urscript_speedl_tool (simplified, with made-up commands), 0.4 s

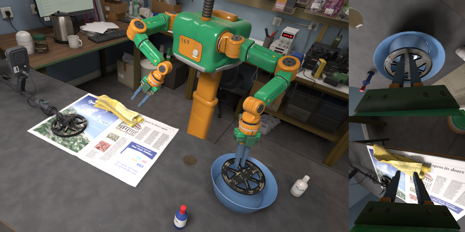R -112 621 884, -52 85 7, 74 49 -46, 36. L 309 617 541, 2 97 -24, 100 0 8, 11. Camera 721, 7 61 79, 99 -11 0

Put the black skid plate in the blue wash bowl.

right: speedl(in_tool([-0.002, 0.058, -0.006, 0.05, 0.00, 0.02]), a=5)
right: rq_move(141)
left: speedl(in_tool([0.025, 0.004, 0.119, 0.00, 0.01, -0.01]), a=5)
left: rq_move(236)
